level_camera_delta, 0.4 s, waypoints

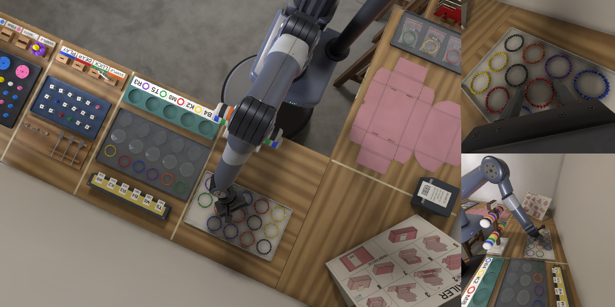R 22 1079 -171, 28 77 -58, -91 1 -43, 63. Base. Camera 1108, -1 100 7, 100 1 0

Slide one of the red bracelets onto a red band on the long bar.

R450447597513534460495
